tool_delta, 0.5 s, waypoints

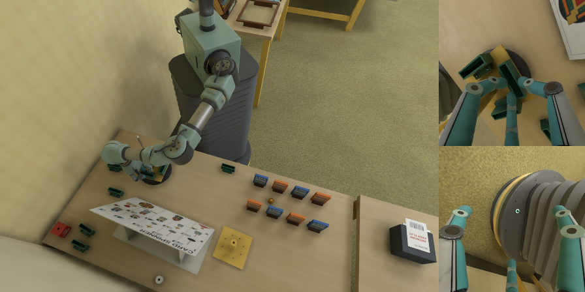R -104 1413 1274, 32 87 -38, -2 -39 -92, 142, tips 0 -82 147, 71 41 147, -71 41 147. L -373 1005 487, 25 96 10, -32 18 -93, 22, tips 0 21 146, 15 -9 145, -16 -10 145. Base. Camera 1820, -1 85 53, 100 1 0

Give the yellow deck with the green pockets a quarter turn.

R500500500m500500500 L500499499500500501503t500502500i502498500m498499500
